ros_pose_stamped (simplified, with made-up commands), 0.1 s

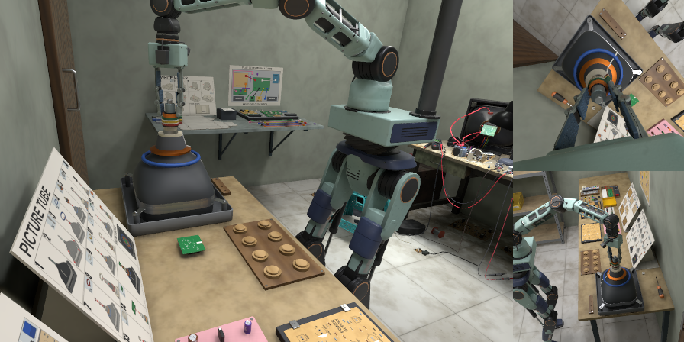R 637 -189 307, 0 1 -100, -82 58 1, 43. Base. Camera 857 801 480, -44 -83 -34, -89 45 6
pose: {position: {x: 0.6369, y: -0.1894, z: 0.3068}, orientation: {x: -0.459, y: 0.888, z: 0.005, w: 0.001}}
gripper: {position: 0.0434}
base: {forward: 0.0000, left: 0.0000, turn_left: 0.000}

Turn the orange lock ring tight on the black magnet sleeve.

pose: {position: {x: 0.6379, y: -0.1893, z: 0.3078}, orientation: {x: -0.331, y: 0.944, z: 0.001, w: 0.000}}
gripper: {position: 0.0525}
base: {forward: 0.0001, left: 0.0000, turn_left: 0.000}
